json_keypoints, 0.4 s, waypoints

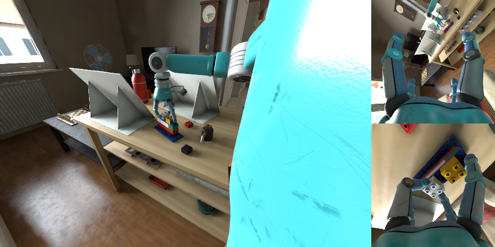R 462 -470 91, 1 1 -100, 31 95 1, 25, tips 0 -18 122, 76 0 122, 0 20 123, -75 0 122. L 420 311 407, 13 -96 -26, -96 -7 -26, 126, tips 0 73 123, 73 0 123, 0 -73 123, -73 0 123. Base. Head -60 30. Camera 122 -78 340, 44 -75 -50, -86 -51 0
{"right": {"points": [459.9, -471.3, 210.6, 454.7, -491.3, 90.3, 468.5, -448.7, 90.9], "thumb": [0.0, -17.9, 122.1], "index": [75.7, 0.0, 121.8], "middle": [0.0, 20.3, 122.7], "ring": [-75.1, 0.0, 121.8]}, "left": {"points": [404.4, 425.4, 437.6, 349.9, 305.7, 388.1, 490.8, 315.3, 425.5], "thumb": [0.0, 72.7, 123.1], "index": [72.8, 0.0, 123.1], "middle": [0.0, -72.8, 123.1], "ring": [-72.8, 0.0, 123.1]}, "base": [0.0, 0.0, 0.000], "head": [-1.041, 0.528]}

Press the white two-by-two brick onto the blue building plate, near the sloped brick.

{"right": {"points": [459.5, -470.2, 193.0, 457.1, -483.2, 72.8, 466.0, -455.0, 73.2], "thumb": [0.0, 6.2, 106.9], "index": [75.3, 0.0, 121.9], "middle": [0.0, -16.6, 95.7]}, "left": {"points": [404.2, 425.2, 437.7, 349.8, 305.5, 388.2, 490.7, 315.1, 425.6]}, "base": [0.0, -0.1, 0.000], "head": [-1.040, 0.528]}
